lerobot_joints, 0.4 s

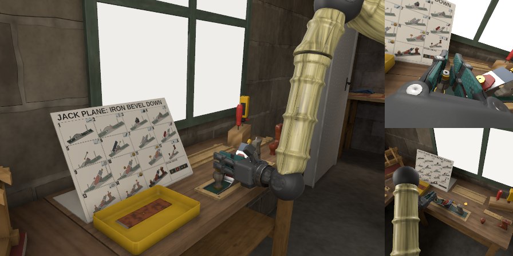R joints 116 -5 18 107 -129 -92 -17, 822 -177 104, 77 -64 -5, -64 -77 0, 15. Torso joints 680. Base. Camera 773 658 426, 17 -95 -26, -98 -18 3
{"j1.pos": 116.5, "j2.pos": -4.8, "j3.pos": 18.2, "j4.pos": 106.6, "j5.pos": -128.6, "j6.pos": -91.8, "j7.pos": -16.9, "grip.pos": 14, "t1.pos": 679.8, "forward.pos": 0.0, "left.pos": 0.0, "turn_left.pos": 0.0}

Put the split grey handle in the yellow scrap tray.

{"j1.pos": 116.5, "j2.pos": -4.8, "j3.pos": 18.1, "j4.pos": 106.6, "j5.pos": -128.6, "j6.pos": -91.4, "j7.pos": -17.3, "grip.pos": 27, "t1.pos": 679.5, "forward.pos": 0.0, "left.pos": 0.0, "turn_left.pos": 0.0}
